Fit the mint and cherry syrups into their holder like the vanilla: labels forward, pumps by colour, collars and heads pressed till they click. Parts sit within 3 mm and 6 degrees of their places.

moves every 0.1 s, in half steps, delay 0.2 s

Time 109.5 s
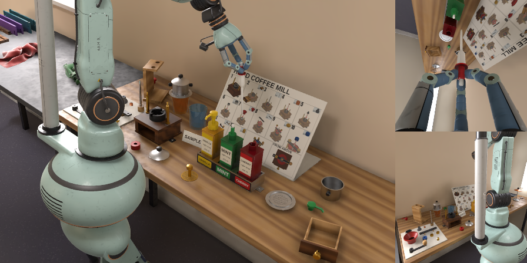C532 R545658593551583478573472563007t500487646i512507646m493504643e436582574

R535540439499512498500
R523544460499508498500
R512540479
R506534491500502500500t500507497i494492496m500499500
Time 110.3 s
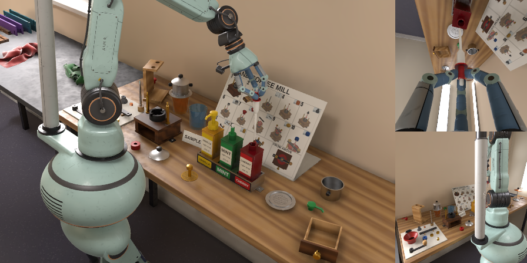C532 R554670577549583472579471554008t500487646i512507646m493505643e446583577

R500500500t500503499i497497498m498501501
R503504498503500500500
R504510495506500498500i496496498m499500501
R502516496504500499500t500504498
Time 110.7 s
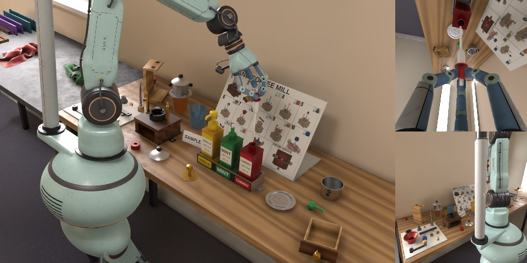C532 R554671577549583473579471554010t500486647i513508646m491506644e446583577

R499524498
R501534502i497496498
R501542502m499500500
R500556500
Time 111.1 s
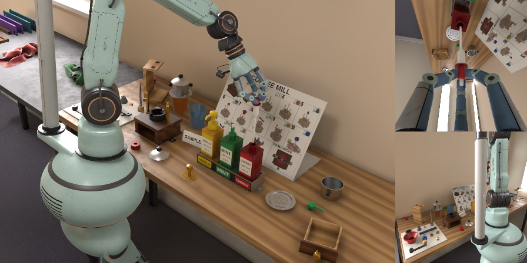C532 R554676577549583474579470554010t500487646i512508646m491505645e448584577

R499568498
R500572500
R500572500
R498566501i496495497m501500499
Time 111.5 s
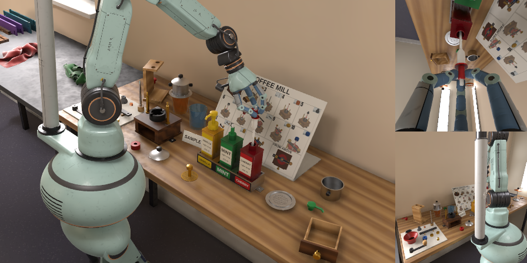C532 R555690577549583474579470554011t500487646i513508646m490505645e456586579

R498558501
R500548500
R499538498i496496498
R500532500
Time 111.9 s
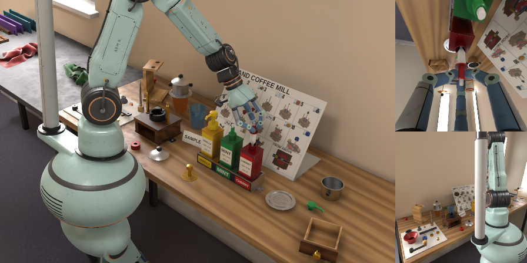C532 R555702577549583474579470554010t500486646i512508646m491505644e462588581

R500532500
R500526500
R498522501
R498516501
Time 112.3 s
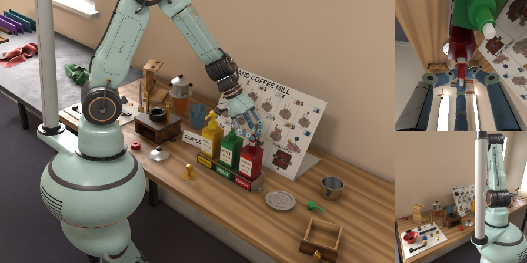C532 R555710577549583474579470554010t500487646i512508646m491505644e469591583

R500512500
hold
hold
hold
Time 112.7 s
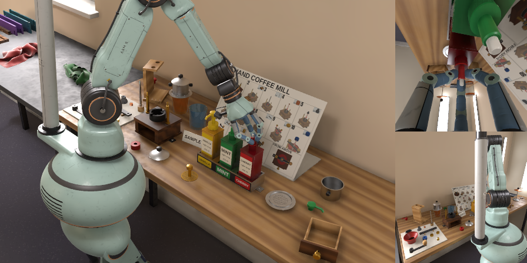C532 R555713577549583474579470554010t500487646i512508646m491505644e471592583

hold
Ri497496498
Rt500501499i499499499
Rt500499500i501501500m499501500
Rt500497500i503502500m497502500
Rt500495500i505502500m495503500
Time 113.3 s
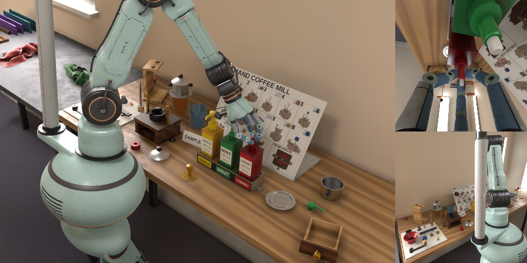C532 R555713577549583474579470554010t500486646i512509646m491505644e471592583

Rt500490500i508503500m492504501
Rt500492500i506502500m492504502
hold
Rt500499501m496502502
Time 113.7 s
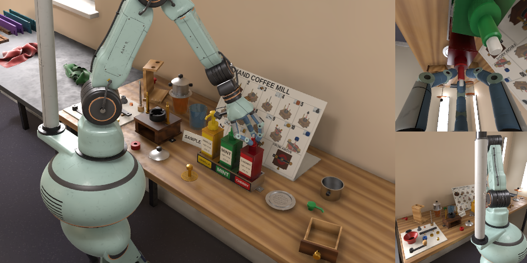C532 R555713577549583474579470554024t500479646i518511646m485509644e471592583

hold
Ri500500501
hold
Rm499501500
R500498500
R500482500
R500462500t500495499i505502499m495503500
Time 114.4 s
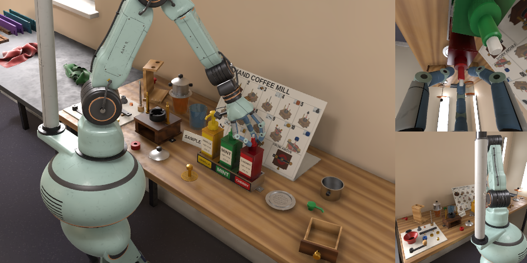C532 R555713577549583474579470554031t500476647i520512647m480511646e471592583

R499440506t500490499i509505499m491505500
R497424517503496500500t500491500i508505500
R491420543512492499500m495503500
R486424571521488495500
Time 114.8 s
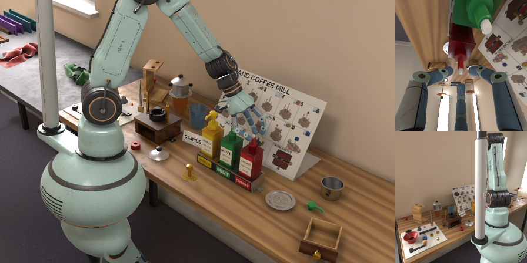C532 R554703578549583475579470554043t500470646i525515646m474515646e462588581

R484438592530482494500
R482456600535478495500
R483468605534478496500
R482476610530478498500
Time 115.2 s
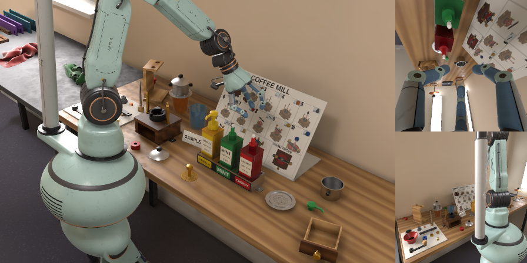C532 R551687595554584495571458556051t500467647i528517647m471517646e448584578

R481480616523478501500
R482480617516480501500
R480482619510480500500
R480484619508480501500
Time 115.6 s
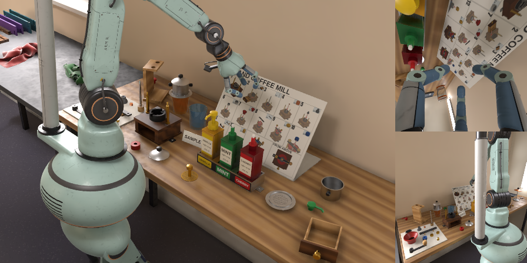C532 R547682619553582519562446557051t500467647i529517647m471517646e446584579

R480482619507480503500
R480482619507480503500
R479482620506480501500
R479484620506478501500
